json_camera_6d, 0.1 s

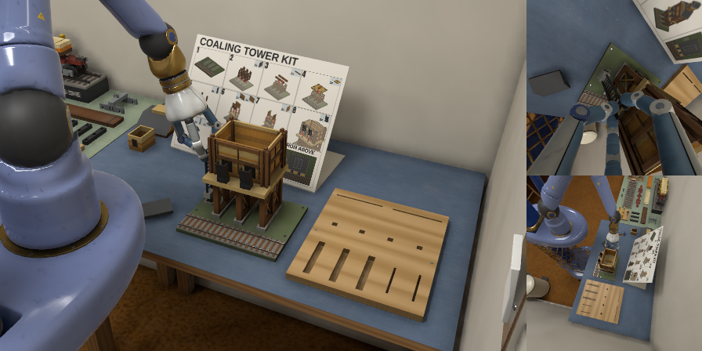R -127 -50 1163, 31 85 42, 88 -9 -47, 9, tips 0 -1 143, 19 8 146, -15 6 146. Base. Camera 733, 1 -83 -56
{"arm": {"position": [-0.127, -0.050, 1.163], "rotation": [0.359, -0.514, 0.779, 0.880, -0.092, -0.466], "gripper": 0.009, "thumb": [0.000, -0.001, 0.143], "index": [0.019, 0.008, 0.146], "middle": [-0.015, 0.006, 0.146]}, "base": [0.000, 0.000, 0.000]}

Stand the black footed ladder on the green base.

{"arm": {"position": [-0.124, -0.048, 1.164], "rotation": [0.337, -0.522, 0.783, 0.887, -0.103, -0.451], "gripper": 0.000, "thumb": [0.000, 0.001, 0.142], "index": [0.008, 0.005, 0.142], "middle": [-0.003, 0.005, 0.141]}, "base": [0.000, 0.000, 0.000]}
